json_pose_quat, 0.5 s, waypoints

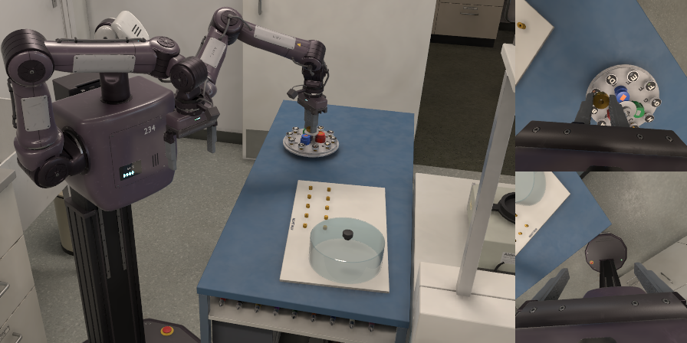R 305 37 1217, 0 0 -100, 0 -100 0, 110. L 128 695 999, 0 0 -100, -96 28 0, 25. Base. Camera 1333 -785 1952, -60 61 -51, 71 71 1
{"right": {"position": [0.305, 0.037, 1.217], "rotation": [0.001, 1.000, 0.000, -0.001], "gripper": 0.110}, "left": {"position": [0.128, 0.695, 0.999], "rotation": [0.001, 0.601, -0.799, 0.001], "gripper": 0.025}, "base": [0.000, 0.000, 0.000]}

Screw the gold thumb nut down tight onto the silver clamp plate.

{"right": {"position": [0.306, 0.037, 1.217], "rotation": [0.004, 1.000, 0.000, 0.002]}, "left": {"position": [0.082, 0.758, 0.991], "rotation": [-0.001, 0.719, -0.695, 0.000], "gripper": 0.000}, "base": [0.000, 0.000, -0.001]}
